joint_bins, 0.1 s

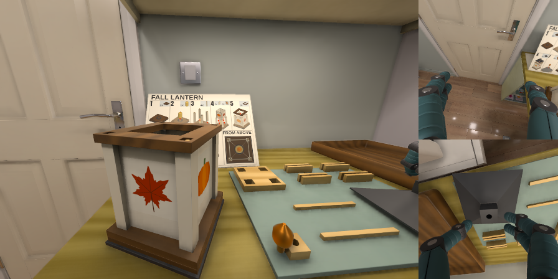R joints 126 103 -126 121 -93 57 135, 420 -410 98, 26 -3 -96, 9 100 -1, 56, tips 0 -37 145, 12 36 146, -12 36 147. L joints -7 71 73 138 -98 100 -53, 318 472 316, 75 15 -64, 21 -98 1, 126, tips 0 75 145, 12 -74 147, -12 -74 147. Torso joints 465. Base. Head 0 14. Camera 201 0 214, 97 0 -24, 0 -100 0

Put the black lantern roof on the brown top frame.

126 127 127 128 127 125 128 93 128 128 128 128 128 128 128 128 128 128 128 128 128 128 128 128 255 128 128 128 128 128 128 128 128 128 128 128 128 128 128 128
